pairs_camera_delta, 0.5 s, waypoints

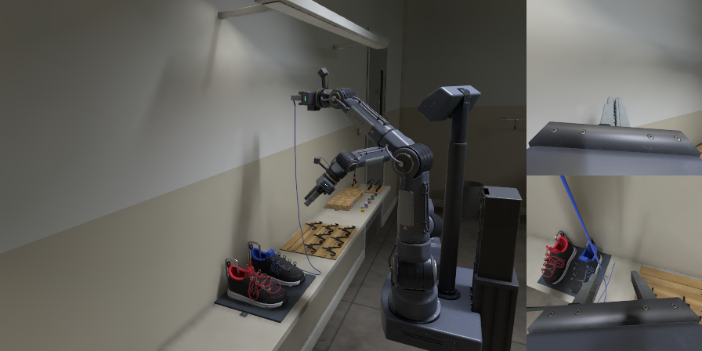R 182 101 1464, -66 71 24, 12 -22 97, 60. L 121 -295 1354, -63 -18 75, 77 -17 61, 2. Base. Camera 719, -4 -97 -23

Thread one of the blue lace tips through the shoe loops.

R: position x=-7 y=+1 z=-8 rotation rx=+0.5 ry=-1.3 rz=+1.1 | L: position x=+1 y=-24 z=-6 rotation rx=+0.2 ry=-0.1 rz=+0.3 grip=-2 | base forward=+0 left=+0 turn_left=+0.0
